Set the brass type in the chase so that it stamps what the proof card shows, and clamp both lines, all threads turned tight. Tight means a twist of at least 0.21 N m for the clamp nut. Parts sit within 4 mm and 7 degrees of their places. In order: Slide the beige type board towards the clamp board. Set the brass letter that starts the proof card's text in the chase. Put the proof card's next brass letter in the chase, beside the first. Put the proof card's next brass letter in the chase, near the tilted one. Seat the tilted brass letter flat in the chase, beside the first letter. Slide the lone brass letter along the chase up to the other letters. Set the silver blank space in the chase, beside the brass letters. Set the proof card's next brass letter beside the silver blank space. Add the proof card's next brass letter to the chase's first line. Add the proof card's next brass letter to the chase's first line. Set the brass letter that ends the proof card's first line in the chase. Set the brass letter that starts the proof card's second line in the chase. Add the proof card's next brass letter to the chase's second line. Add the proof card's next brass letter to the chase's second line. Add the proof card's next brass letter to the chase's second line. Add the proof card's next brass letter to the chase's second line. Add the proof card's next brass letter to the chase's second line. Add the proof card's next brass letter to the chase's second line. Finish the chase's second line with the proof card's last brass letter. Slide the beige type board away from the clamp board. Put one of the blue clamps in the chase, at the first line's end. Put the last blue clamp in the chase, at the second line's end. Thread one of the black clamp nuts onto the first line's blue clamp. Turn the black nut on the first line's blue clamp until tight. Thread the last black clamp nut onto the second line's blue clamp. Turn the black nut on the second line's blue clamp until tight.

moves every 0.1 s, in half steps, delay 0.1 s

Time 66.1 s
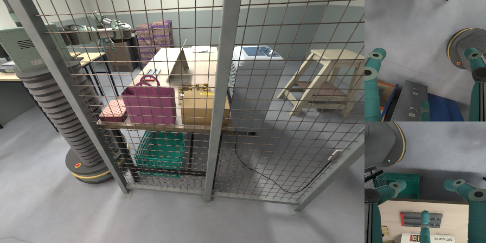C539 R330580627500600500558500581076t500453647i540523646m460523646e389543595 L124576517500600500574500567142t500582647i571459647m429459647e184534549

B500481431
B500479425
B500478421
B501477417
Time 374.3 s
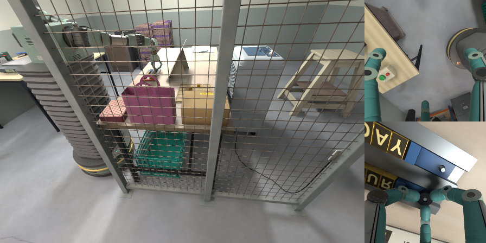C539 R427636638500600500522500598022t500481632i517508633m484509632e412557571 L204576649500600500598500483142t500582647i571459647m429459647e265534621

R497498497500378500500i503502500
R497496497500362500500i503502500
R497496497500358500500i501502500
R496494499500358500500
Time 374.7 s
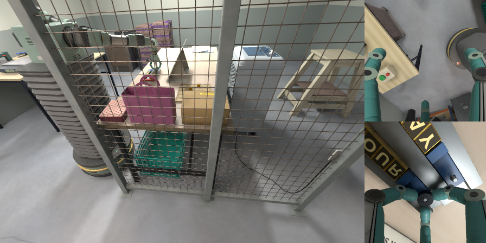C539 R427636637500600500467500594029t500477632i520510633m481511632e412557571 L204576649500600500598500483142t500582647i571459647m429459647e266534621

R497494497500358500500m499500500
R497496497500358500500
R497496497500358500500
R497496497501358501500
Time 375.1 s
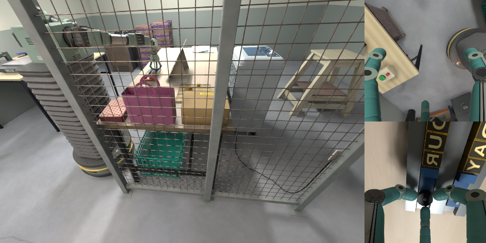C539 R427636637500600500404500529030t500477632i520512633m480511632e412555572 L204576649500600500598500483142t500582647i571459647m429459647e265534621

R497496497501358501500
R497496497501358501500
R499496499501358499500
R497496497501358499500
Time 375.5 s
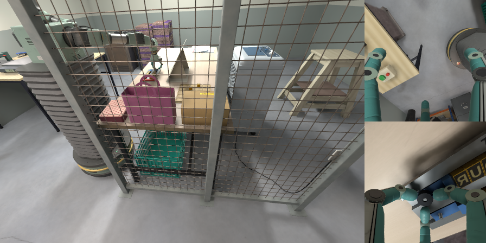C539 R427636638499600500414499449030t500477632i520512633m480511632e412554572 L204576649500600500598500483142t500582647i571459647m429459647e265534621

R497496497500356500500
R499496496500358500500
R497494497500358500500
R497496497500358500500
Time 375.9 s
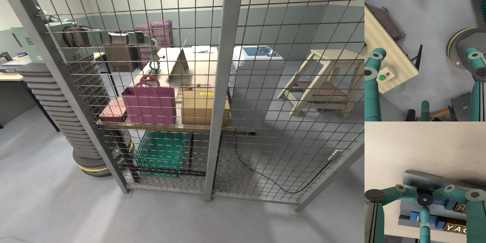C539 R427636638500600499480499402030t500477632i520512633m480511632e412553572 L204576649500600500598500483142t500582647i571459647m429459647e265534621

R497496497500358500500
R497496497500358500500
R497496497500358500500
R497496497500358500500
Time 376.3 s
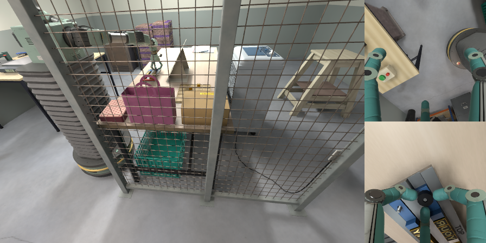C539 R427636638500600499550499413030t500477632i520512633m480511632e411552573 L204576649500600500598500483142t500582647i571459647m429459647e265534621

R497496497501358501500
R497496497501358501500
R497494497500358500500
R497496497500358500500t500504501i496498500m503498501
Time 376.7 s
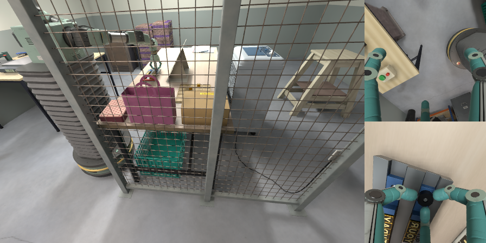C539 R427636638500600500599500488030t500477632i520512633m480511632e412552573 L204576649500600500598500483142t500582647i571459647m429459647e265534621

R497496497500356500500t500505501m504498501
R497496497500364500500t500505500i495497500m504498500
R497496497500404500500t500504500i500499500m505497500
R499496496500448500500t500500499i499499499m502499499
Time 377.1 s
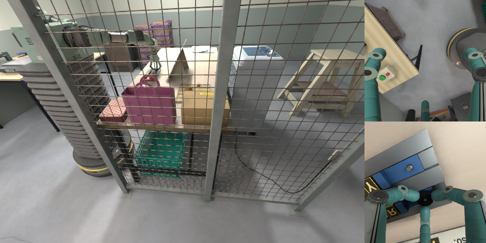C539 R427636638500600500577500564023t500481633i516510633m483510633e412551573 L204576649500600500598500483142t500582647i571459647m429459647e265534621

Rt500502497i495498497m506497496
hold
Rt500503498
Ri494498497
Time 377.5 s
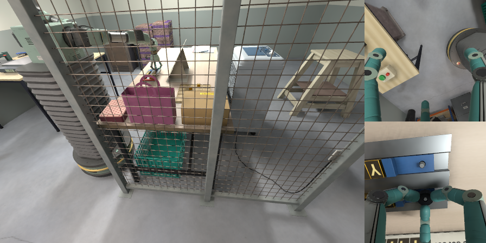C539 R427636638500600500567500574021t500481632i516509632m484509632e412551573 L204576649500600500598500483142t500582647i571459647m429459647e266534621

R497498497500522500500t500504499i494497497m506497497
R497498497500558500500i493497496
R497498497500594500500t500505498i492496496m507496496
R497498497500612500500i491496495m508496495
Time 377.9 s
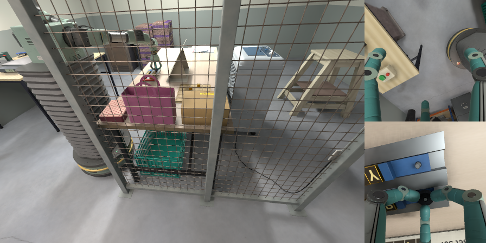C539 R427636637500600500584500555021t500481632i517509633m484509633e412551573 L204576649500600500598500483142t500582647i571459647m429459647e266534621

R497498497499620499500t500506497i490495494m508495494
R497498497499620499500
R497498497500622497500t500507497i489494494m510494494
R497498497501620499500i488494493m511494493
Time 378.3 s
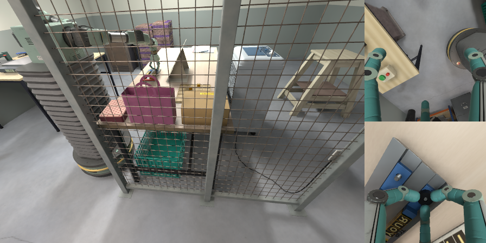C539 R427636637500600499599500489021t500481632i517509633m484509633e411552573 L204576649500600500598500483142t500582647i571459647m429459647e266534621

R497498497501616499500t500508496i488494492m511493492
R497498497500608500500i487493491m512493491
R497498497500600500500
R497498497500596500500t500509495i485492490m513492490
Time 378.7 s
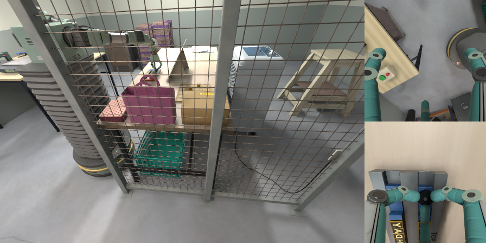C539 R427636638500600500572500431021t500481632i517509633m484509633e412552572 L204576649500600500598500483142t500582647i571459647m429459647e266534621

R497498497500594500500
R497498497500594500500t500510494i484492488m515491489
R497498497499594499500
R497498497499594499500t500511494i483491488m516490488
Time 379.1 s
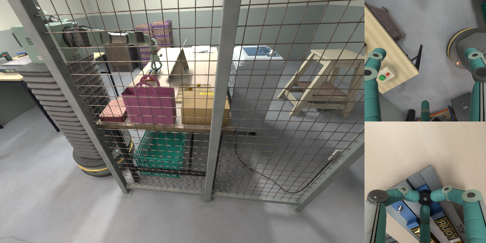C539 R427636638500600500532500405021t500481632i516509633m484509633e412553572 L204576649500600500598500483142t500582647i571459647m429459647e266534621

R497498497500594500500t500512493i482491486m517490487
R497498497500594500500
R497498497500594500500t500513493i481490485m518489486
R497498497499596499500
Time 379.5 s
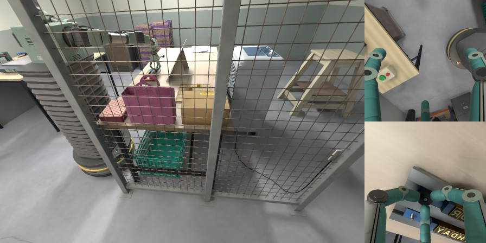C539 R427636638500600500471500404021t500481632i517509633m484509633e412553572 L204576649500600500598500483142t500582647i571459647m429459647e266534621

R497498497500596500500t500514492i480489484m519488484
R497498497500594500500i479489483
R497498497500594500500t500514491i478488482m520487483
R497498497500594500500
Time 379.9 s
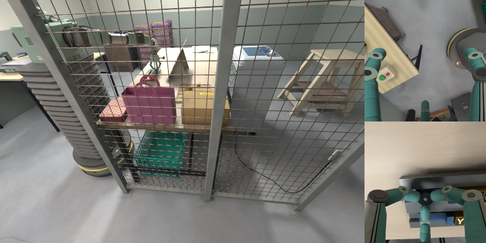C539 R427636638500600500425500434021t500481632i517509633m484509633e412554572 L204576649500600500598500483142t500582647i571459647m429459647e266534621

R497498497500594500500t500515491i477488481m521487482
R497498497500594500500
R497498497500594500500
R497498497500596500500
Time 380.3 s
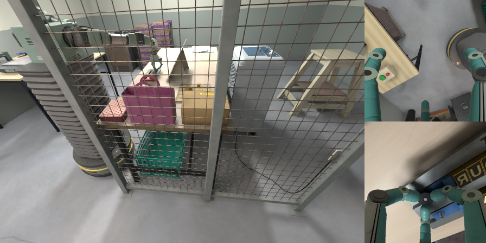C539 R427636638500600500402500483021t500481632i517508633m485510633e412555571 L204576649500600500598500483142t500582647i571459647m429459647e265534621

R497498497500596500500
R497498497500596500500
R497498497500584500500
R497498497500564500500i473494480m518482482
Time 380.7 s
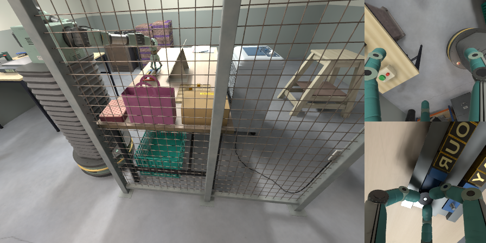C539 R427636638500600500407500536021t500482632i519505633m487513633e412556571 L204576649500600500598500483142t500582647i571459647m429459647e265534621

R497496497500490500500
Rm516480481
hold
Rt500515490i475494481
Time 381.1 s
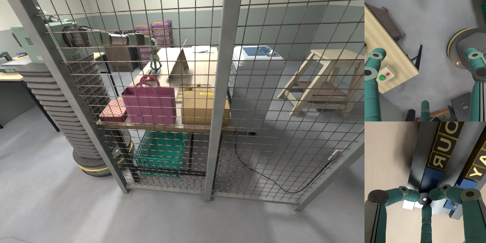C539 R427636637500600500405500532021t500482633i517506633m485511633e412555571 L204576649500600500598500483142t500582647i571459647m429459647e266534621

hold
R500498500500502500500
R500498500500514500500
R500498500500528500500i475495481m518480480
R500498500500540500500
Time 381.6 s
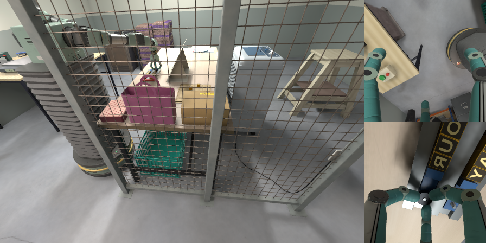C539 R427636637500600500407500536021t500482633i517506633m485512633e412556571 L204576649500600500598500483142t500582647i571459647m429459647e265534621

R500498500500544500500
R499498499500532500500
hold
R499498499501508499500i474496480m516478480
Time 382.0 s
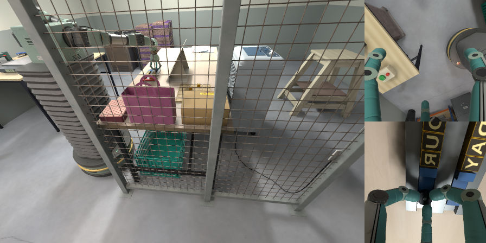C539 R427636638500600500416500554021t500481633i517507633m486512633e412556571 L204576649500600500598500483142t500582647i571459647m429459647e265534621

hold
hold
hold
R500498497500494500500t500512493i482492487m515483485
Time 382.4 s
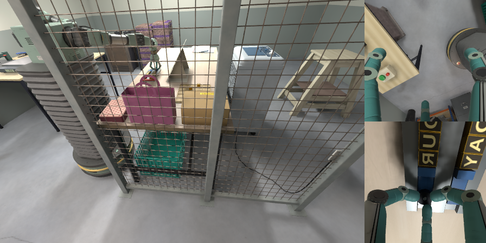C539 R427636638500600500416500555021t500481633i516509633m486512633e412556571 L204576649500600500598500483142t500582647i571459647m429459647e265534621

R500498497500488500500t500504498i492498496m505494496
R500498497500484500500t500499500i501500500m499500500
R500498497500486500500t500498500i502501500m498501500
Rt500496500i504502500m497502500
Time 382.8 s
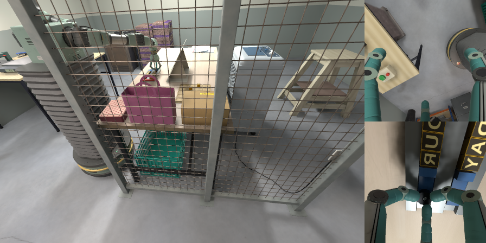C539 R426636638500600500414500550021t500481633i515509633m486511633e412556571 L204576649500600500598500483142t500582647i571459647m429459647e265534621

Rt500495500i504502500m496503500
Rt500496500i506503500m495502500
Ri504502500m496500500
Ri502501500
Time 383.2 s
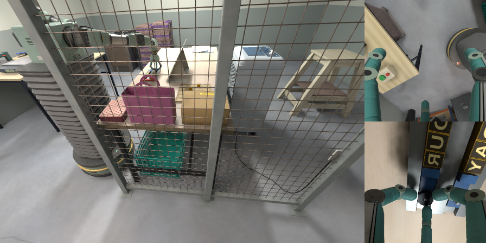C539 R427636638500600500412500547032t500475633i521512633m481514633e412556571 L204576649500600500598500483142t500582647i571459647m429459647e266534621

hold
hold
hold
R497494497
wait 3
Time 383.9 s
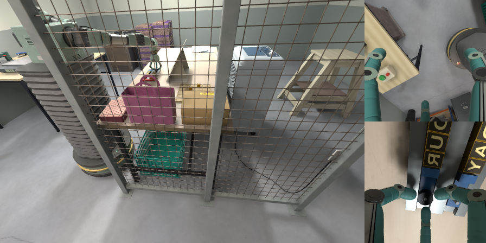C539 R427636638500600500412500547034t500475633i522512633m479513633e412556571 L204576649500600500598500483142t500582647i571459647m429459647e265534621

R497490497
R497482497
R497468494501498499500
R498458487500494500500
R502458460500480500500
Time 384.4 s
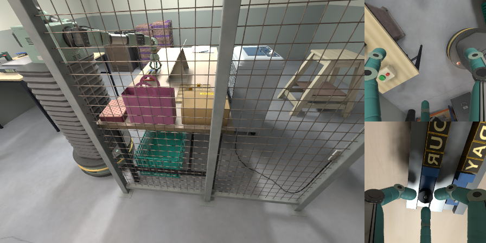C539 R427634637500600500412500547034t500475633i522512633m479513633e413554571 L204576649500600500598500483142t500582647i571459647m429459647e265534621

R507466429500464500500
R510480387500442500500
R511488357501426501500
R506494336500414503500
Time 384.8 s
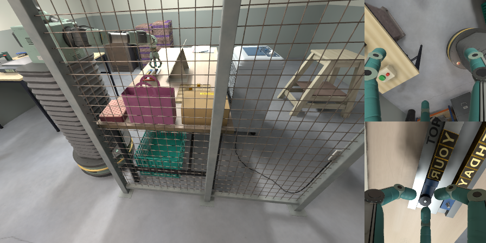C539 R429628625501600500403501525034t500475633i522512633m479513633e424549553 L204576649500600499598500483142t500582647i571459647m429459647e266534621

R500496327499410501500
R495496328499410501500
R495496328500410500500
R496496329499410501500
